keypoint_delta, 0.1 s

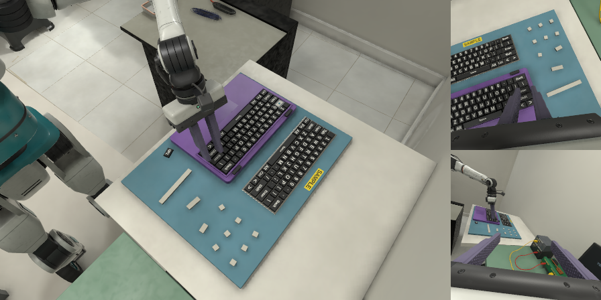R -424 441 -30, 93 19 31, 35 -29 -89, 128. L -46 635 374, 20 95 -24, -78 0 -62, 27. Base. Camera 1559, -2 86 51, 100 2 0

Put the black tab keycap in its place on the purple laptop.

R500500500 L486496507486500499495500487 B500500500
